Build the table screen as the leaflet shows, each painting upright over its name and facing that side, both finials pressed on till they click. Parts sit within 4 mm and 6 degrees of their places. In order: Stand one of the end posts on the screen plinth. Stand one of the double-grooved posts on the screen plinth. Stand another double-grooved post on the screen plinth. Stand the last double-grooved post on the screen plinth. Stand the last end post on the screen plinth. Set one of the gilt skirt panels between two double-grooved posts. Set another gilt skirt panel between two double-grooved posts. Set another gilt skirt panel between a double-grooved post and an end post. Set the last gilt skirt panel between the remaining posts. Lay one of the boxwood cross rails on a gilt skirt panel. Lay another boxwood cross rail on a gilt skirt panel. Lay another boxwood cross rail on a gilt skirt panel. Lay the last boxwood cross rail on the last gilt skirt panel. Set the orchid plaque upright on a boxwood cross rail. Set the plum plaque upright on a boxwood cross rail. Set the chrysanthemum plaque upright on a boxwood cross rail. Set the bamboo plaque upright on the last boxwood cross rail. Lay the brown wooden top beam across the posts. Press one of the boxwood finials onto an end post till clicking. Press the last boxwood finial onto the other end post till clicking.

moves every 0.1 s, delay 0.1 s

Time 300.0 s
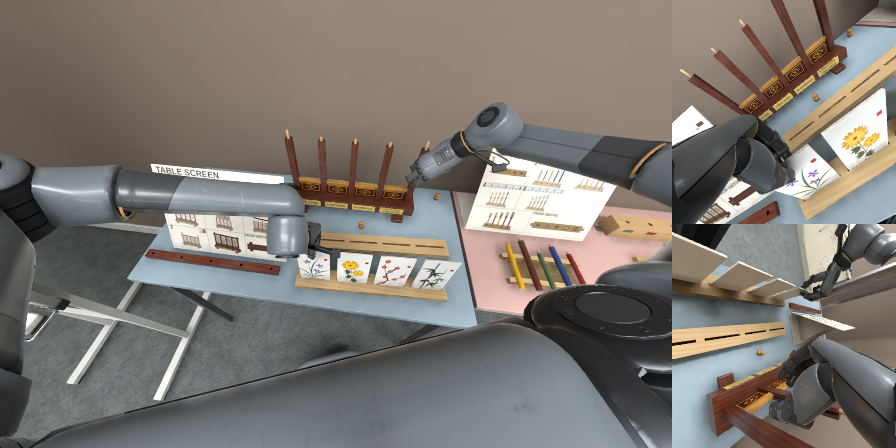C555 R565613374499589546407515467031t517523624i526570624m506570624r487540567e616541286 L482636325499599489492489401003t517463624i524443625m506444625r487460567e403545290 E488555

R507469494491510512500 Lt500498499i500502500m500502499
R507469494491511512500 Lt502485494i500505497m500507496r500500499
R507469493491511513500 Lt503472489i499511495m500513494r500500497
R507469493490510513500 L500499500t505464482i499516492m500517491
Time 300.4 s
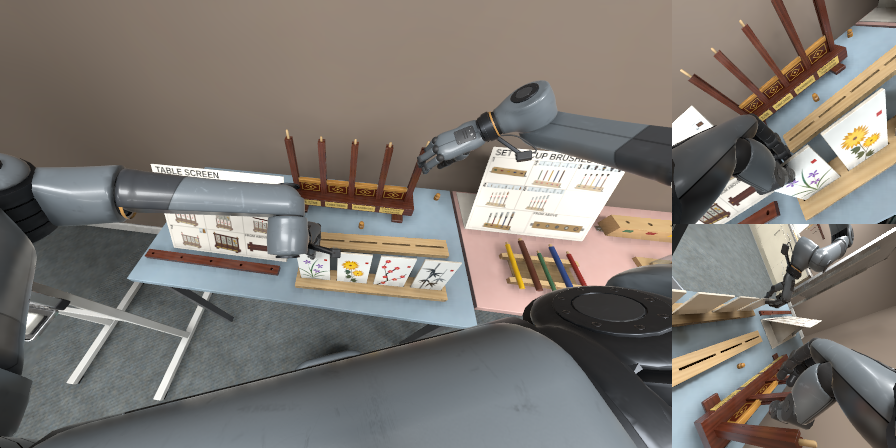C555 R568601372489593536402496481031t517523624i526570624m506570624r487540567e618537282 L483636325499599489492489401001t517463624i524445625m506445625r487460567e403545290 E488555

R508469493490510513500 L500496500t505467484r500500497
R508469493491510512500 L500492501r500500497
R507468493491510512500 L500485501m500517490r500500497
R507469493491510513500 L500478501r500500497
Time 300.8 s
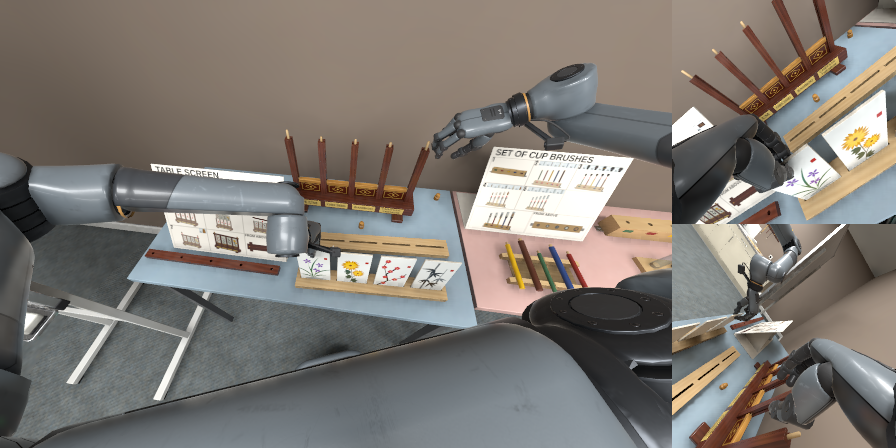C555 R571585368474594524404473501031t517523624i526570624m506570624r487540567e619529275 L483634325499599489492489401000t516460623i524445624m506445625r487460562e402543290 E488555

R507471493491509512500 L500469501
R507473494492509511500 L500462501r500499497
R506476494493508510500 L500458501
R504480494494506508500 L500459500
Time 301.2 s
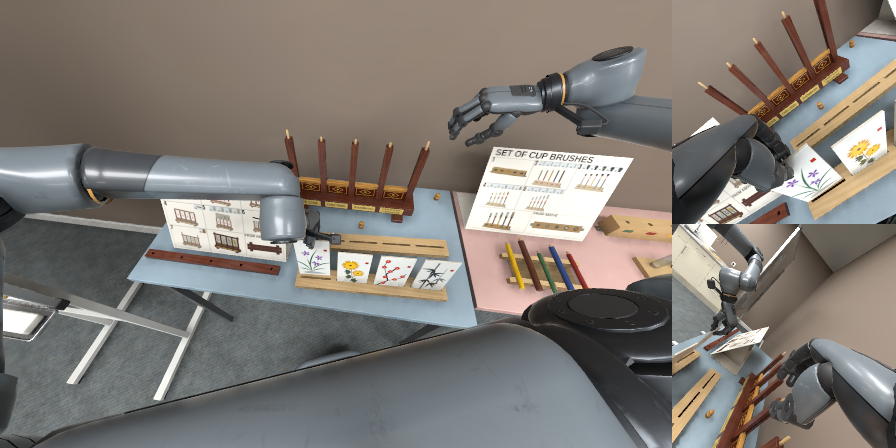C555 R573572365460590517411458519031t517523624i526570624m506570624r487540567e618523270 L482619325499599489492489401000t516460623i524445624m506446625r487459559e399534287 E488555

R503485496496505506500 L500468500r500499498
R503489498497504504500 L500479500
R501495499 L500489500
R500499500499500501500
